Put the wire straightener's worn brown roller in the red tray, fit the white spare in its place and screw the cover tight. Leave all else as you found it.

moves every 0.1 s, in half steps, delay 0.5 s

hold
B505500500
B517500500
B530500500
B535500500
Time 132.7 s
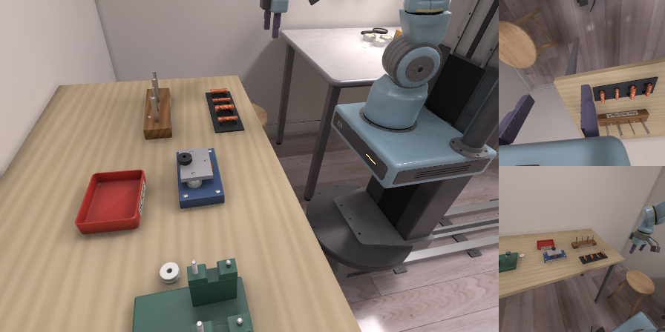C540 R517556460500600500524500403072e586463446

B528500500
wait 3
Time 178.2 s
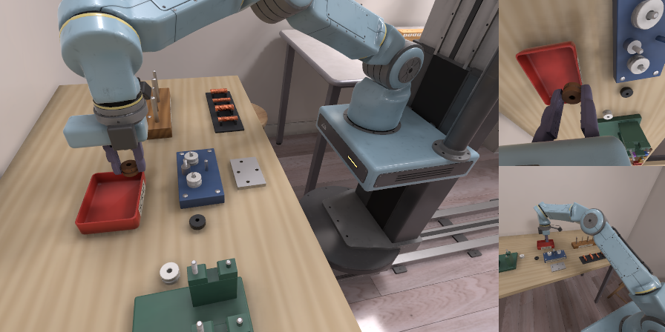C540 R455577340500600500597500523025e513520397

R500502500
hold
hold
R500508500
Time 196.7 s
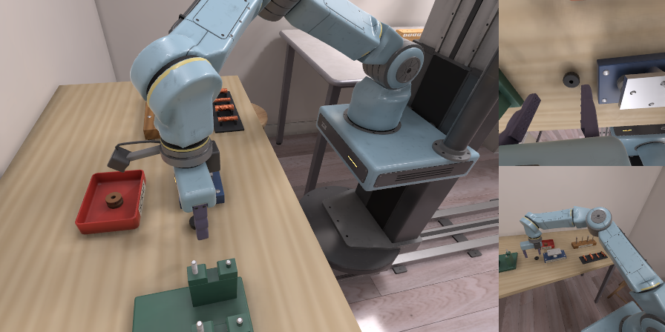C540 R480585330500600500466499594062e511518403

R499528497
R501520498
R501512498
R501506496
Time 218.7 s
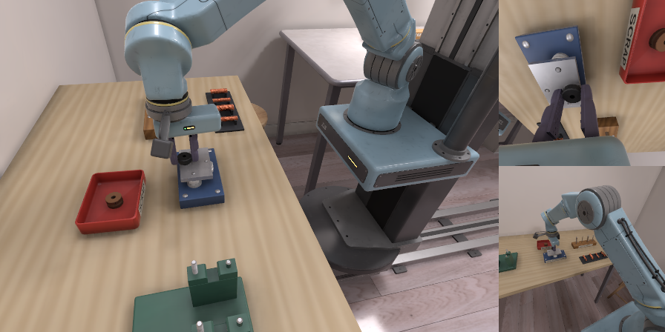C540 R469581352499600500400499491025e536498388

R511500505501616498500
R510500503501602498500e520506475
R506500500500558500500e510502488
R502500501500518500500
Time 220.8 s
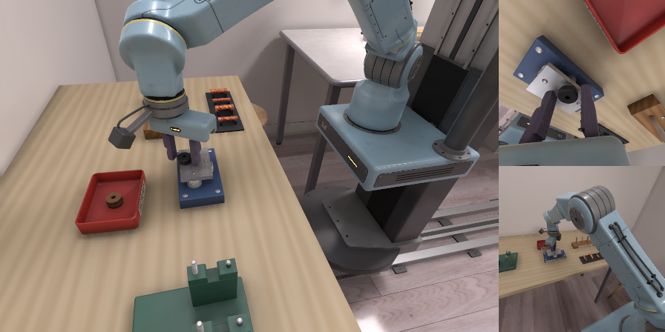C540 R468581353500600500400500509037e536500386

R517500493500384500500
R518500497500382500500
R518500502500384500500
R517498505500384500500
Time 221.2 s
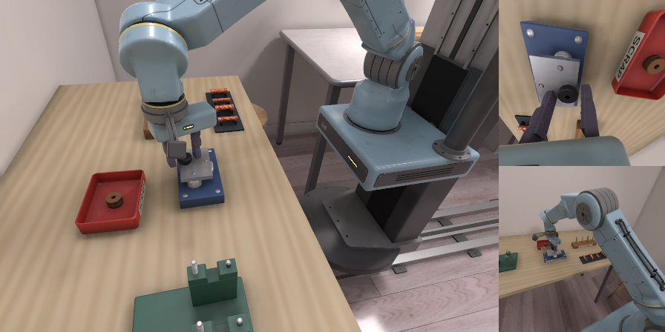C540 R469581349500600501431500428037e533499391

R516500509500386500500
R515502513500388500500
R510500514500390500500
R508500515500388500500
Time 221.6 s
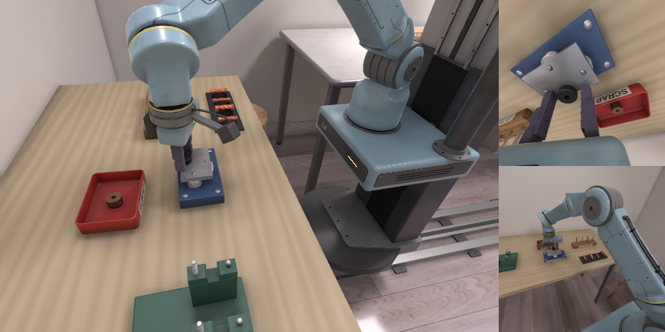C540 R472581348499600501502501400037e531498395

R503500518500390500500
R501500517500394500500
R497500516500394500500e477506539
R493500515500398500500
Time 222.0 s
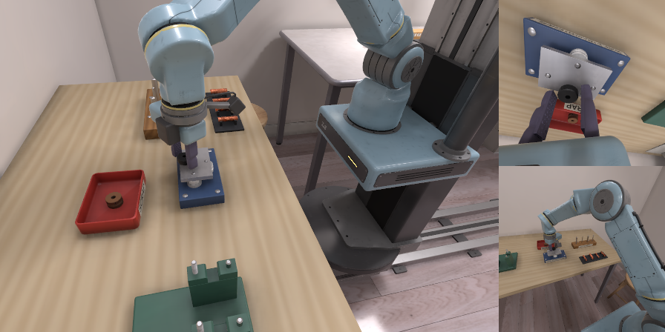C540 R476581350499600501584501446037e529495403

R490500513501400498500
R490502512501398498500
R486502510500398500500
R486500506500400500500e475520526
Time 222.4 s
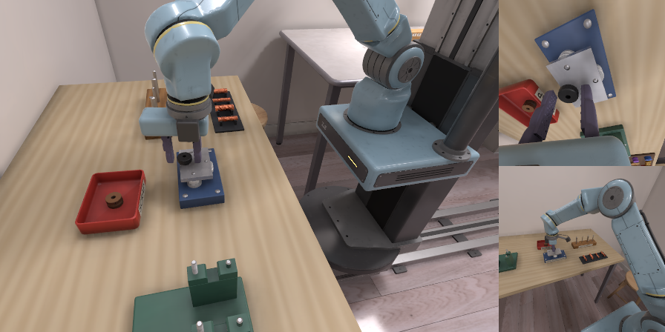C540 R477581353499600500599501517037e526495409

R487500502500400500500e459538537
R484502499500400500500e448556547
R485500495500400500500e443568543
R490500493500422500500e458556527
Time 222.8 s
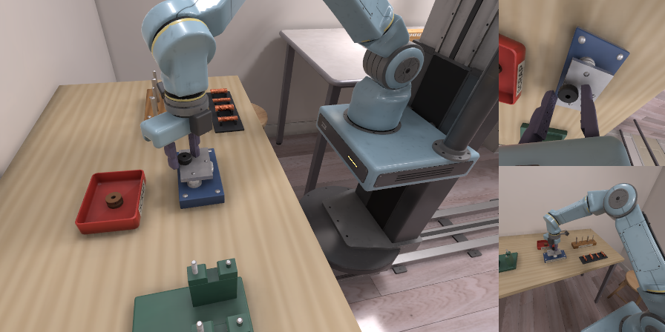C540 R475581356500600500559500581037e521497415

R493500496500462500500e482528511
hold
hold
hold
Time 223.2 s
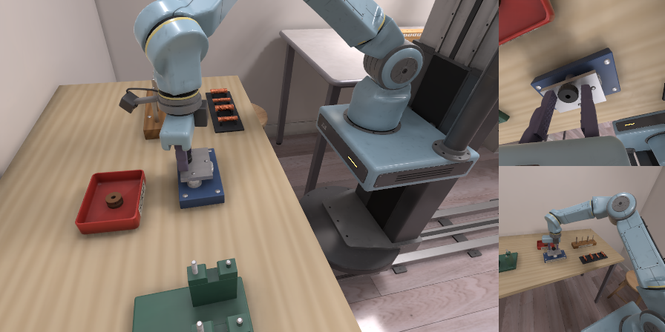C540 R472582357499600500486500599037e513505423

R503500497500500500476
R506500495500508500500
R508500496500544500500e520472483
R510500501500582500500e542444467
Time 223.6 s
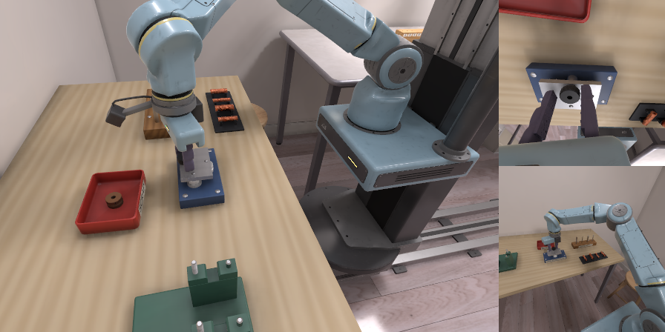C540 R471582356499600500452500588037e507513427

R513500500500600500500e554436454
R513500498500606500500e559442445
R511500497500606500500e548460454
R510498495500606500500
R508498494500602500500
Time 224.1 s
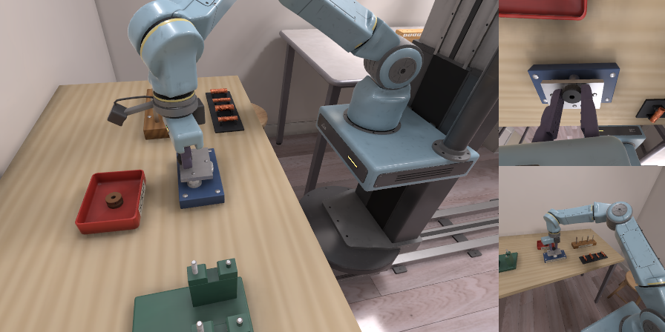C540 R472582356499600500473500596025e512507423

R507498492500602500500
R505498491500604500500
R504498489500606500500
R502498488500608500500
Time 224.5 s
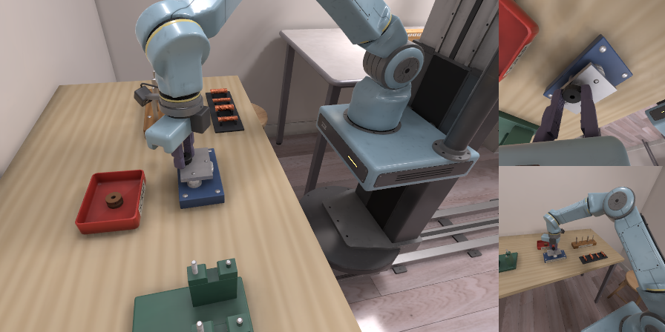C540 R474582355500600500551500586024e521498414

R500498487500608500500
R497498489500610500500
R495498490500608500500
R492498491500608500500
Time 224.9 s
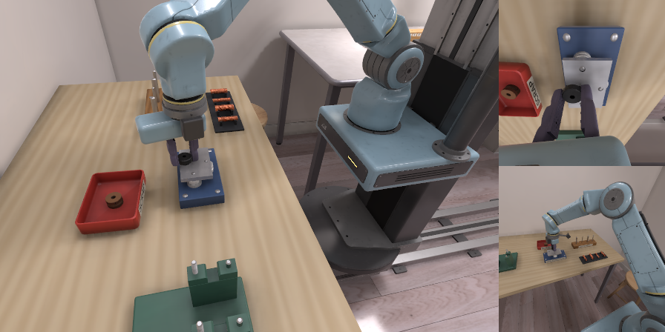C540 R475582354500600500597500525024e526496408

R490498493500606500500
R489498495501606498500
R489498496501608498500
R488498498500608500500
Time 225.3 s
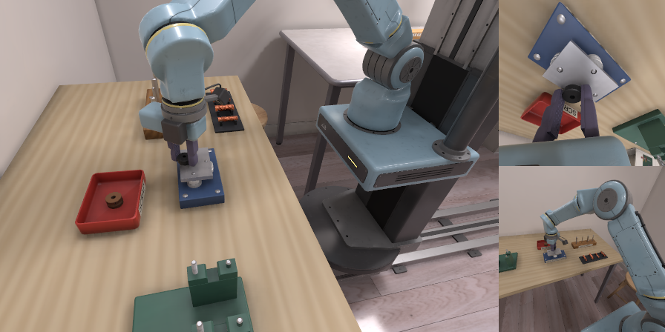C540 R475581351499600500589500454024e529495403

R487498500500608500500
R489498503500606500500
R490498505501608498500
R491498508501608498500
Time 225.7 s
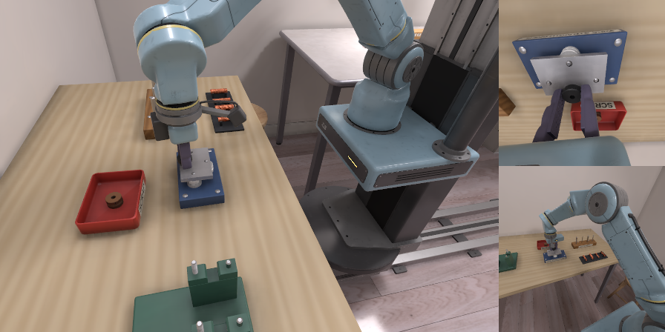C540 R473581350499600500527500404024e532496396

R493498508501606498500
R496498507503590499500
R496498505503566499500
R498498506500554500500
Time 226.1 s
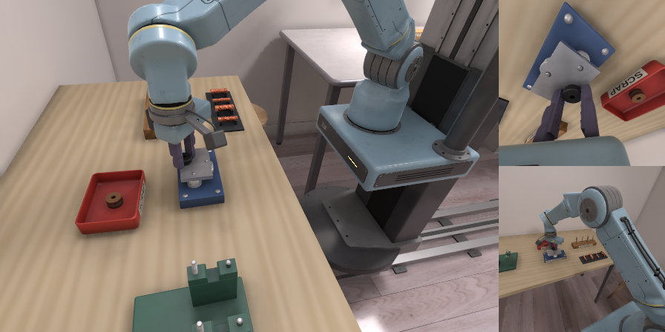C540 R471581350499600500448500415024e534498391

R499498504500552500500
R499498504500552500500
R499498504500552500500
R501498504500552500500
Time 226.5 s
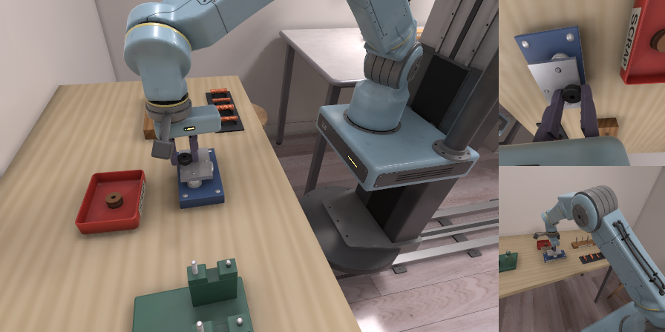C540 R469581352500600500402500481024e538499385

R501498504500552500500
R501498504500538500500
R499498502
R500498500500506500500
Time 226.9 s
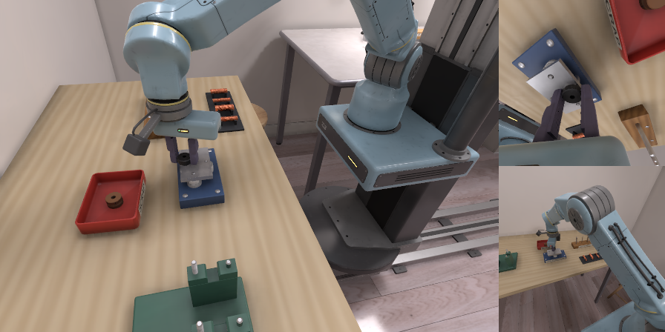C540 R469581353500600500401500515024e539500383

hold
R500498500500502500526
R497498501
R497498503
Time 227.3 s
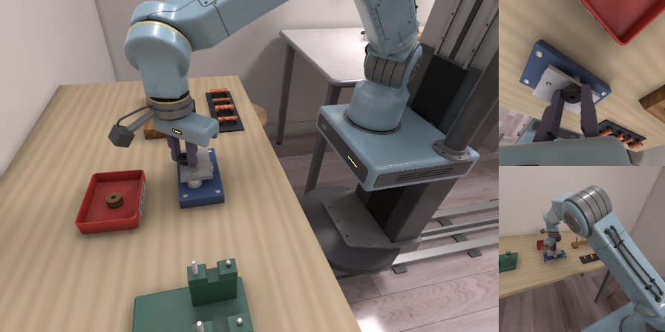C540 R470581354499600500412499548024e541500381

R497498503
R495494503
R497478501
R501460503
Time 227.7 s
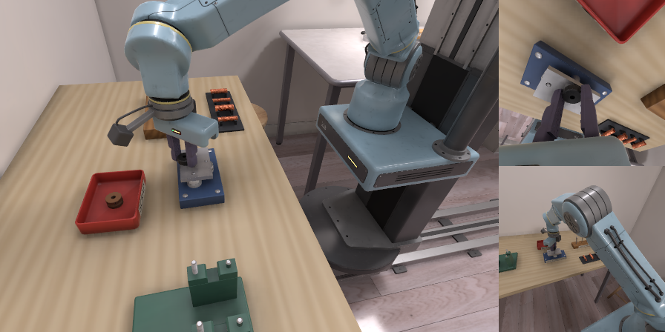C540 R469581354499600500413499548031e541500381

R509444505
R515436511
R524438516
R529446520
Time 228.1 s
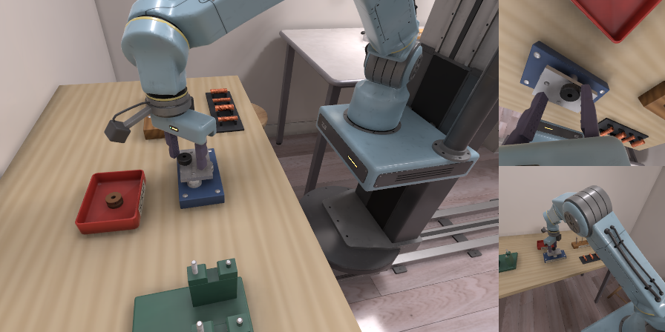C540 R469579355499600500413499549050e541500381

R528462517
R521476513
R510490507e507486513
R503498503
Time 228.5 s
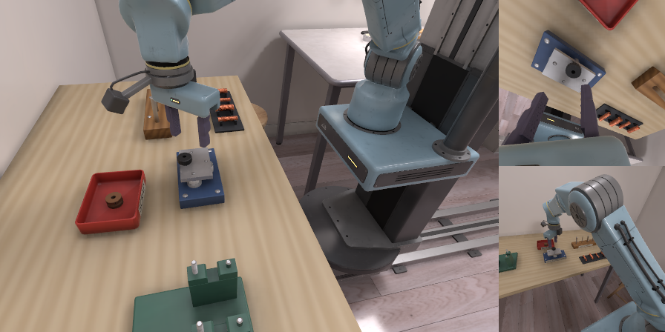C540 R471567356499600500413499549050e544495384

hold
hold
hold
hold
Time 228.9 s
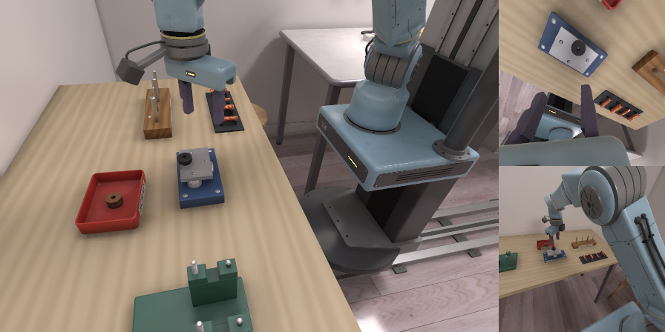C540 R477560360499600500413499549050e550488388

hold
hold
hold
hold
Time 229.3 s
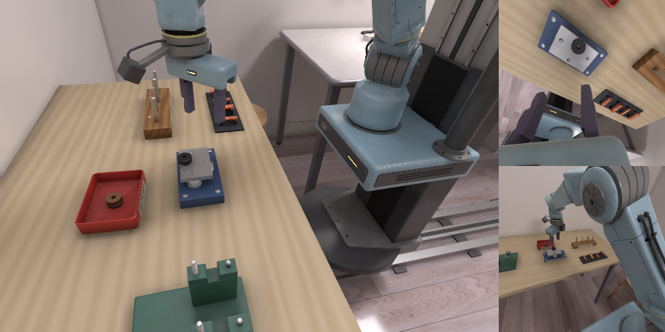C540 R477560360500600500413500549050e550487389

hold
hold
hold
hold
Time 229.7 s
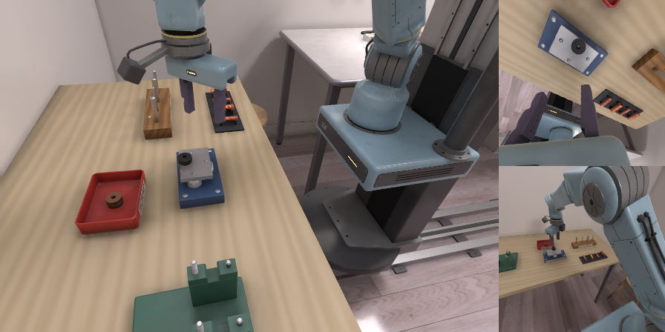C540 R477560360500600500413500549050e550487389

hold
hold
hold
hold
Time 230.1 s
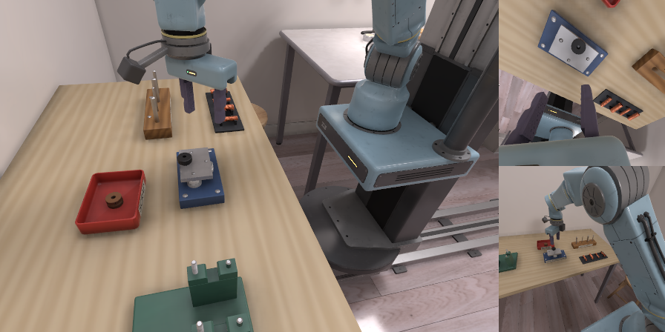C540 R477560360500600500413500549050e550487389

done
